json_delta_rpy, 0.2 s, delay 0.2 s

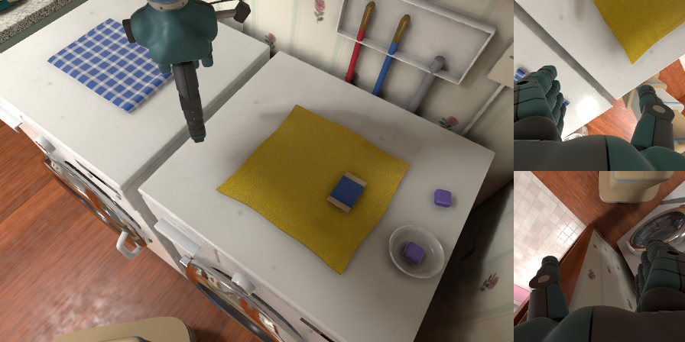R 417 -241 967, 0 0 -100, 0 100 0, 156, tips 0 -96 181, 43 93 184, 14 93 184, -14 93 184, -43 93 184. L 413 489 1031, 0 0 -100, 6 -100 0, 153, tips 0 92 181, 43 -88 184, 14 -88 184, -14 -88 184, -43 -88 184. Camera 464 22 1492, 8 51 -86, 99 -16 0

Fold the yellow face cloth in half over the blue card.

{"left": {"position": {"x": 5.5, "y": -12.1, "z": -7.7}, "rotation": {"roll": 0.0, "pitch": 0.1, "yaw": 9.9}, "grip": 0.77, "thumb": {"thumb_x": 0.0, "thumb_y": -6.2, "thumb_z": -0.9}, "index": {"index_x": 0.0, "index_y": 7.6, "index_z": 0.0}, "middle": {"middle_x": 0.0, "middle_y": 7.6, "middle_z": 0.0}, "ring": {"ring_x": 0.0, "ring_y": 7.6, "ring_z": 0.0}, "little": {"little_x": 0.0, "little_y": 7.6, "little_z": 0.0}}}
